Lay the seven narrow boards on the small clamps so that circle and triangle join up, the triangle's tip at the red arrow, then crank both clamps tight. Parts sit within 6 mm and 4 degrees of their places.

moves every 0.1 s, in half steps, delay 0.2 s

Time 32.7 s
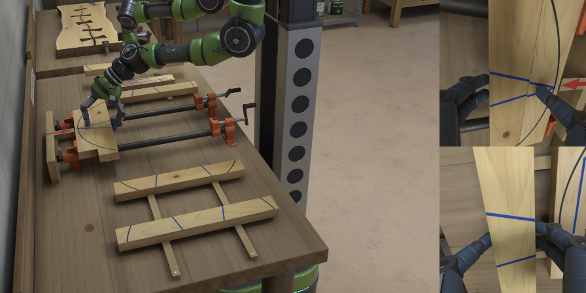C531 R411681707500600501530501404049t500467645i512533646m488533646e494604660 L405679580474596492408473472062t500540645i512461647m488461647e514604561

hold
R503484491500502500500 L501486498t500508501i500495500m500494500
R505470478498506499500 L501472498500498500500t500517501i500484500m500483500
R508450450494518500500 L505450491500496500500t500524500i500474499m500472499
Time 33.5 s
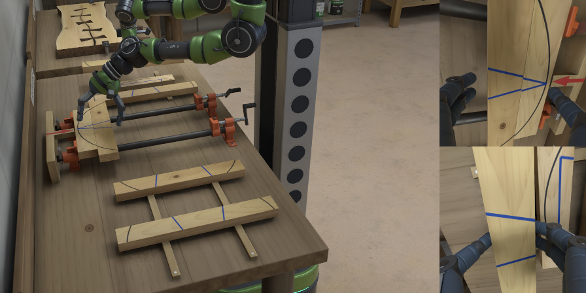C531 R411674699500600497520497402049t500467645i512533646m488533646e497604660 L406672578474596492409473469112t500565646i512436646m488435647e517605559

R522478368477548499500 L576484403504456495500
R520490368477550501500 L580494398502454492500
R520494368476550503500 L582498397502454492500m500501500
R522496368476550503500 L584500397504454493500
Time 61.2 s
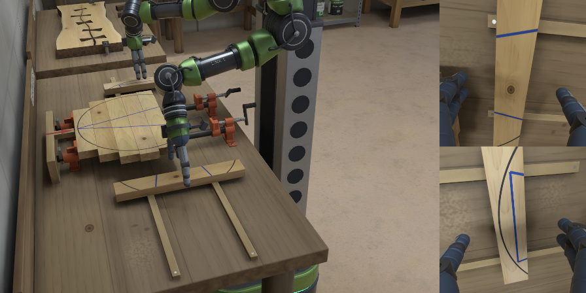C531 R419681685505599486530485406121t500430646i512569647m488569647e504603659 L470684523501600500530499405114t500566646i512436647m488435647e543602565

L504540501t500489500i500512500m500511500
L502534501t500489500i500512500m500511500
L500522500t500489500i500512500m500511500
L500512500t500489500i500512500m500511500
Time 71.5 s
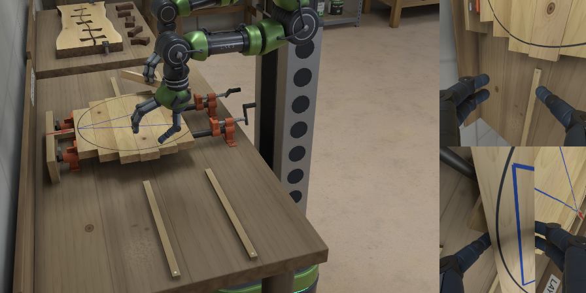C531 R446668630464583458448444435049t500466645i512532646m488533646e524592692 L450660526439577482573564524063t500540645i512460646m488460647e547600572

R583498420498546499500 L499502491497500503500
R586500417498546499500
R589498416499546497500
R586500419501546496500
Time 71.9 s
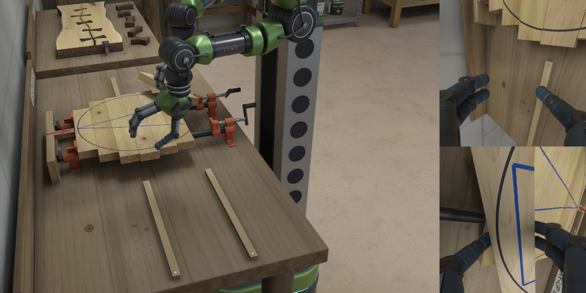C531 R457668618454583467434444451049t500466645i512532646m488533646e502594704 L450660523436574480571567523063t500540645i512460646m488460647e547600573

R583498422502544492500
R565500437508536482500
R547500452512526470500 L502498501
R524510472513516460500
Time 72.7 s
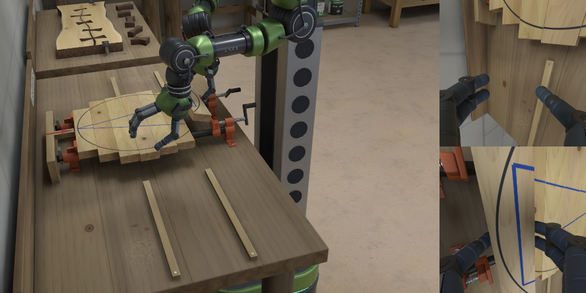C531 R475671601466593491411464472049t500466645i512532646m488533646e491602685 L450660522436574480571567522063t500540645i512460646m488460647e547600573

R498530499507500477500
R500518500
R502510501
R502504501501500498500
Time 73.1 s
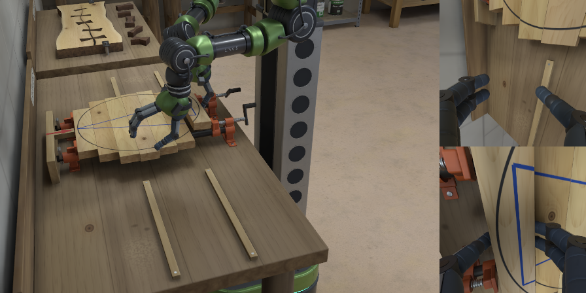C531 R474677601483598496406483471049t500466645i512533646m488533646e492603679 L450660522436574480571567522063t500540645i512460646m488460647e547600573

hold
hold
R504498501
R507500504
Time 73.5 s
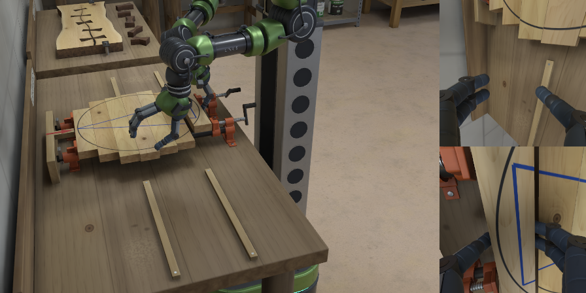C531 R475678601485599497406484471049t500466645i512533646m488533646e492603678 L450660522436574480571567522063t500540645i512460646m488460647e547600573

R511506506
R511510506
R509516505
R505518504
R504518501
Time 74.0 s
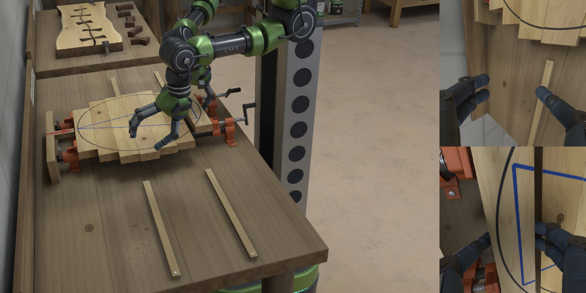C531 R476679601485599496406484471049t500466645i512533646m488533646e492603679 L450660522436574480571567522063t500540645i512460646m488460647e547600573

R502514501
hold
hold
hold
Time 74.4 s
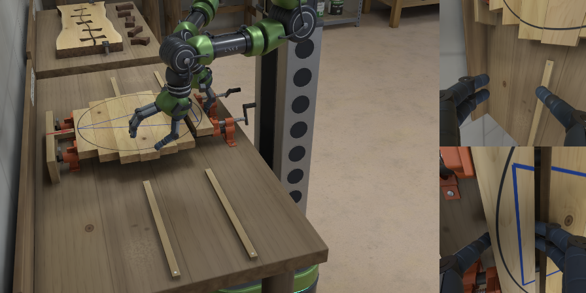C531 R476682602485599497406484471049t500466645i512533646m488533646e491603679 L450660522436574480571567522063t500540645i512460646m488460647e547600573

R504502501t500518496i500484497m500484497
R506500502t500506499i500495499m500495499
R506496502t500499500i500501500m500501500
R504488501t500498500i500502500m500502500
R504470501t500496500i500502500m500502500
R501452503t500496500i500503500m500503500
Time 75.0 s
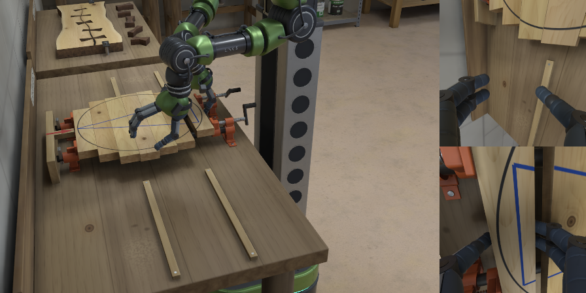C531 R477682602485599497406484471053t500465645i512535647m488535647e491603679 L450660522436574480571567522063t500540645i512460646m488460647e547600573

R496440507498500506500t500496500i500504500m500504500
R487438513496500513500
R472446522492498525500m500502500
R455456534488498536500
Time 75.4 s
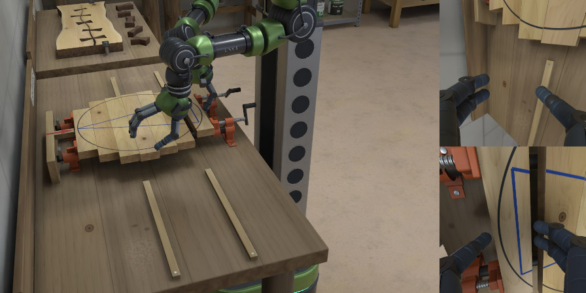C531 R476675602483599496406483471060t500461645i512538647m488538647e492603682 L450660522436574480571567522063t500540645i512460646m488460647e547600573

R439462545487498546500
R428462552484500549500 L501500503
R422462557483500551500 L504498512499500502500
R420462558483498553500 L510498527498500508500
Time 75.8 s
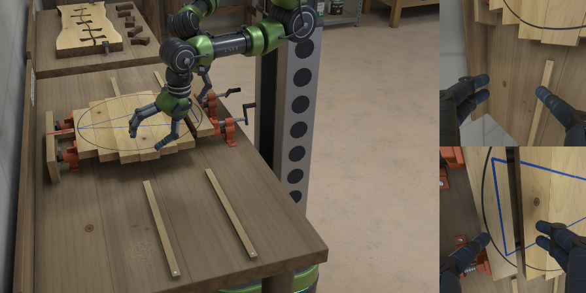C531 R469668607465593490411464472062t500460645i512539647m488539647e494600692 L450660522436574480571567522063t500540645i512460646m488460647e547600573

R417462559483498553500 L520496553495500515500
R417464559484498554500 L529496579493500521500
R423466555483498553500 L535492598491498527500
R434470548483498551500 L541492606492498531500
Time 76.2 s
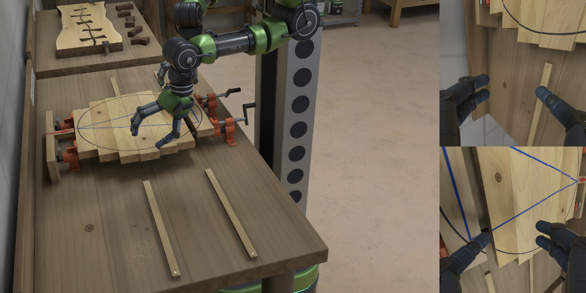C531 R455662616442579482425439476062t500460645i512539647m488539647e499594705 L451659527433571479568571521063t500540645i512460646m488460647e555597574

R450478536484498547500 L539492599493500529500
R467488523486500542500 L534494589493500527500
R479494514488500536500 L529494579494500523500
R487498508491500528500 L524496573495500522500
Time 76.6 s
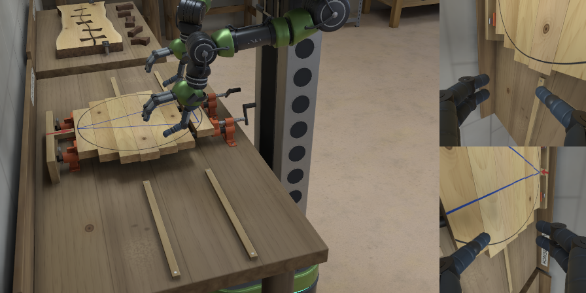C531 R445657623423559475444419482062t500460645i512539647m488539647e502588714 L457658543423559474556581518063t500540645i512460646m488460647e574589562

R492500504493500523500 L522496568496500520500
R497502501494498517500 L522496566496500520500
R500500500496498513500 L520496561496500520500
L519496552497500516500
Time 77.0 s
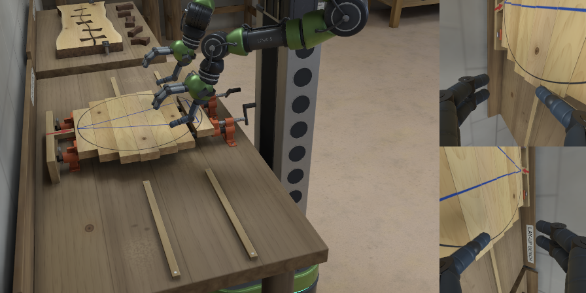C531 R443657624415545472457411486062t500460645i512539647m488539647e495587717 L461657554417549472547587515063t500540645i512460646m488460647e572586533

R500500500499500504500 L513496538498500512500
hold
hold
hold
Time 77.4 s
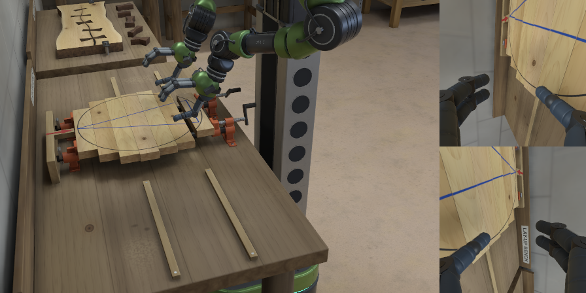C531 R443657624413541471461409487062t500460645i512539647m488539647e493587718 L463657562414542472539591513063t500540645i512460646m488460647e559586517

hold
hold
hold
hold
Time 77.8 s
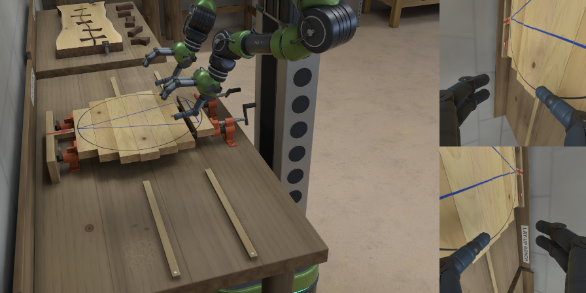C531 R443657624413541471461409487062t500460645i512539647m488539647e493587718 L463656563413541471539591513063t500540645i512460646m488460647e558586516

hold
L498500499
hold
hold
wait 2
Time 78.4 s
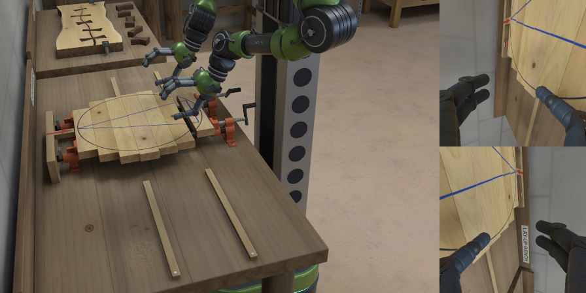C531 R443657624413541471461409487062t500460645i512539647m488539647e493587718 L463656562413541471539591513063t500540645i512460646m488460647e559587517

B497500500
B488500500
L502500501 B477500499
B466501499
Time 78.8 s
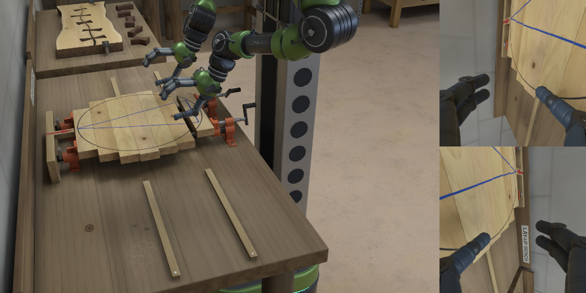C531 R444657625414541471461409487062t500460645i512539647m488539647e494587718 L464657563413541471539591513063t500540645i512460646m488460647e561587517

B456501499
B448501499
B442501498
B438501498
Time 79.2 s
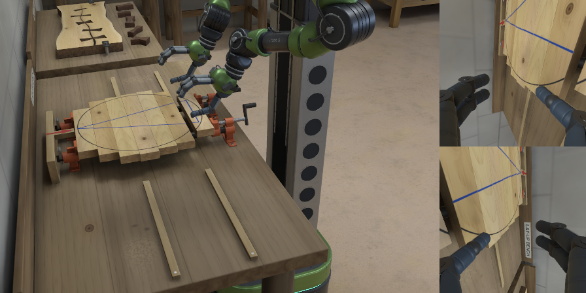C531 R461657630413541472461409487062t500460645i512539647m488539647e511587724 L481657568413541472539591513063t500540645i512460646m488460647e576586522

B436501498
B435501498
B437501498
B440500499
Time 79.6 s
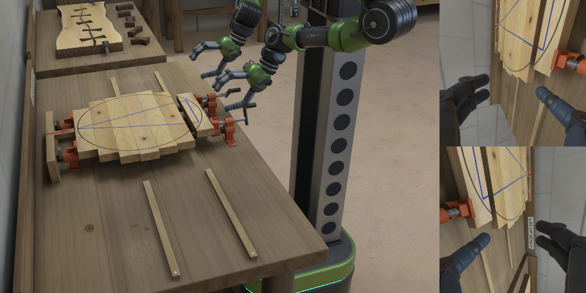C531 R487657639413541472461409487062t500460645i512539647m488539647e538587732 L507657577413541472539591513063t500540645i512460646m488460647e602587530

B446500499
B452501499
B461501498
B471500499
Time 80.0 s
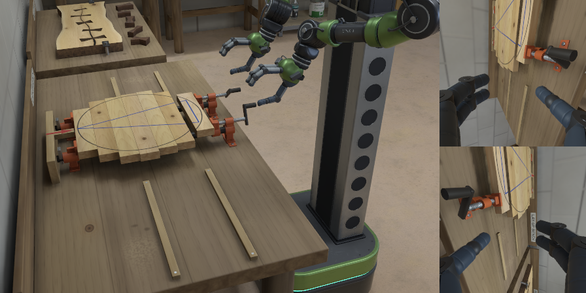C531 R511656646413541472461409488062t500460645i512539647m488539647e561587739 L530656584413541472538591513063t500540645i512460646m488460647e625587537

B482500499
hold
hold
hold
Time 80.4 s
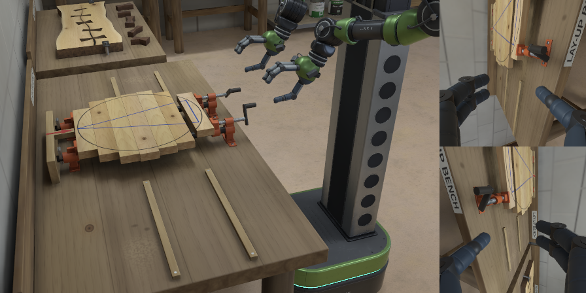C531 R519656649413541473461409488062t500460645i512539647m488539647e570587741 L538656587413541473539591513063t500540645i512460646m488460647e633587540

hold
hold
hold
R502510492494498498500 L501506503506502502500
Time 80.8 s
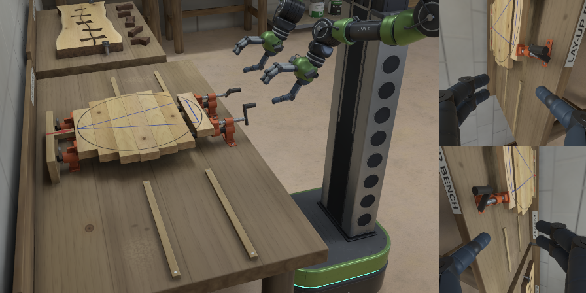C531 R517657648413541473461409488062t500460645i512539647m488539647e569587741 L537657586413541473539591513063t500540645i512460646m488460647e632587539

R500526479487498496500 L494514500513502504500
R495552461473494492500 L484530499525506506500
R494572446464492487500 L477540499537508509500
R492580437459490485500 L473544500543510511500
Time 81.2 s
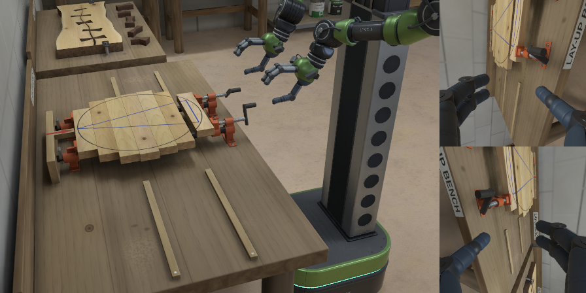C531 R518660646414541469459409492062t500460645i512539647m488539647e572588740 L536659587412541476538591517063t500540645i512460646m488460647e636586542

R490578436459492485500 L471540497542508513500
R477562445466494489500 L461528492533506515500
R459542456475496492500 L446516485524502512500
R438522464 L431506481512502508500
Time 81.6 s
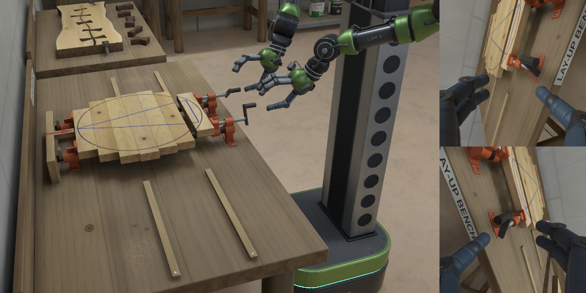C531 R516672636419539457453412509062t500460645i512539647m488539647e580592731 L532666587409541489535587535063t500540645i512460646m488460647e649586565

R426508469492498498500 L423502478
R431492474 L426496488
R445478481 L439492502
R463456499 L453498531
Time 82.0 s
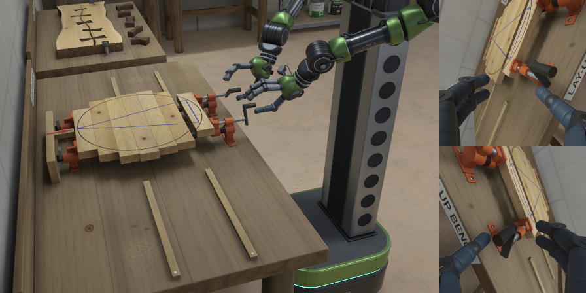C531 R507675631420538454451414515062t500460645i512539647m488539647e587596719 L521666584408538492532586540063t500540645i512460646m488460647e644591580

R474442523 L464512556
R475448555 L472538563
R471466575 L481566553
R471506581 L492584520
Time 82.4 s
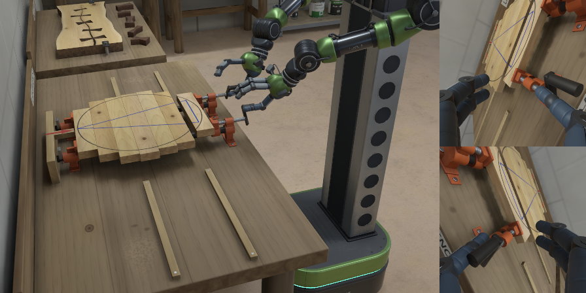C531 R501667634420538454451414514064t500458645i512539647m488539647e593595716 L514669591408538492532586540062t500539645i512460646m488460647e637595573

R475542574 L505588485
R486574544 L515568446t500503500
R495588511t500500501 L522538421
R508582469502500501500t500499501 L526494416t500502501
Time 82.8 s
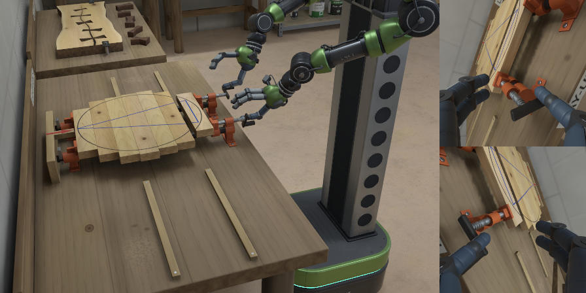C531 R497671644420538453451414515061t500461645i512539647m488539647e602594704 L514680590408538492532586540062t500540645i512460646m488460647e631598574

R519562439 L523456426
R526520418t500497500 L514424456
R527480414t500497500 L501408490t500499500
R521442433t500497500 L487418527
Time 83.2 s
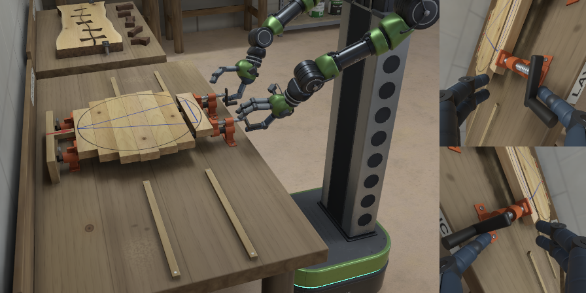C531 R499682638420538454451414514061t500461646i512539647m488539647e592597708 L517677579408538492532586540066t500543646i512460646m488460647e636596587

R511416459 L480438559t500497499
R497410501 L474476578
R486420540 L471514585t500497500
R476452570t500503500 L477554568t500499500
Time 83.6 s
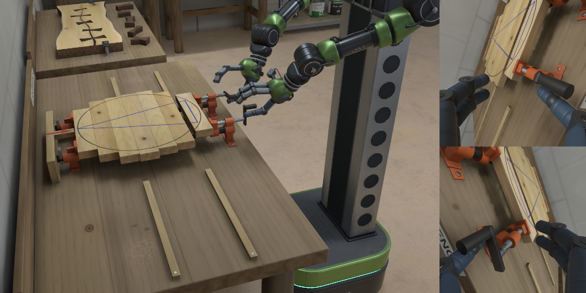C531 R501672630420538454451414513066t500456646i512539647m488539647e589597715 L515667585408538492532586539063t500541645i512460646m488460647e639594579

R471488585 L488580540
R474532578t500504499 L501586498
R482564559t500503499 L512578460t500502500
R492584520 L522548429t500503500
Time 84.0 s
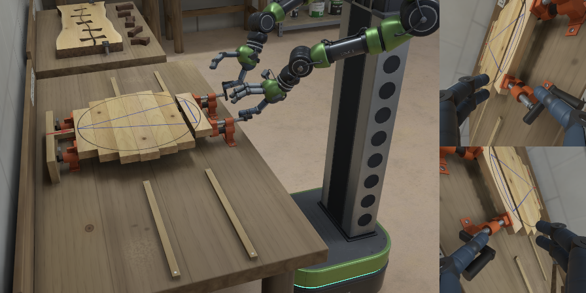C531 R497668641420538454451414514063t500460646i512539647m488539647e600594708 L512676592408538492532586540061t500538645i512460646m488460647e631597572

R503588484 L525512413
R515568446 L522468421t500502500
R524538424t500498501 L518434443
R526492416t500497501 L504414480
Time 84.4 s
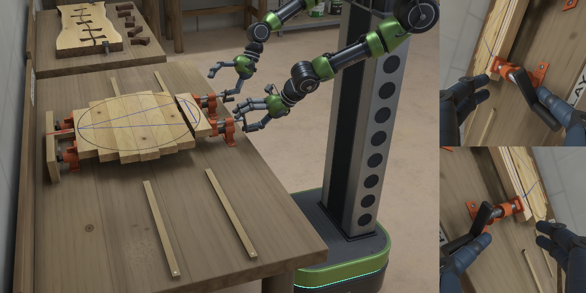C531 R497680641420538454451414514060t500462645i512539647m488539647e596597705 L516681581408538492532586540064t500541645i512460646m488460647e633597584

R524454422t500497501 L493410515
R514422450t500497500 L480430550t500499501
R502408486 L475460574t500497501
R489416530t500501500 L472502583
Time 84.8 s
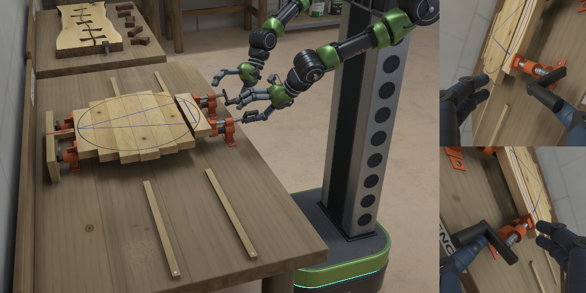C531 R500677630420538454451414514065t500457646i512539647m488539647e587598712 L515668581408538492532586540066t500543645i512460646m488460647e638594585

R478438562 L476540578t500498500
R473476580t500504500 L485572548
R472516583 L496588513t500501500
R480556565t500504500 L510582469t500503500
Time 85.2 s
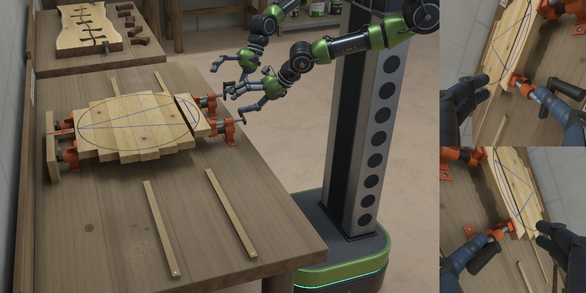C531 R497666636420538454451414514065t500457646i512539647m488539647e596595711 L511671592408538492532586539061t500538646i512460646m488460647e633597572

R488582538 L520562437
R501586496 L524522417t500503500
R511578459 L524484415t500502499
R522546429t500498500 L518444436
